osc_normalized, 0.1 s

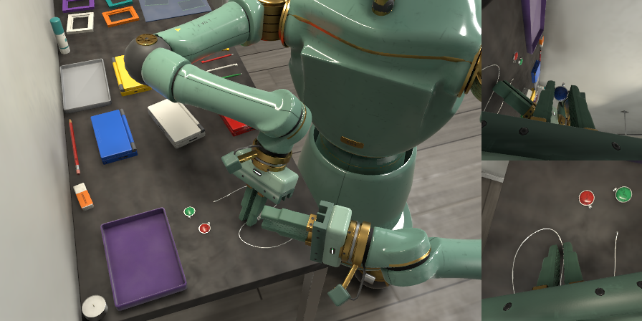R 565 -87 797, 38 -10 -92, -26 -97 0, 8. L 618 -24 897, 12 -99 -4, 10 -3 99, 21. Camera 1016 137 1515, -59 -31 -75, -46 89 -1

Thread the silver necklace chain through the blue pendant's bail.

[-0.004, -0.003, -0.004, 0.000, 0.000, 0.000, 0.84, 0.000, 0.000, 0.000, 0.000, 0.000, 0.000, 0.69]
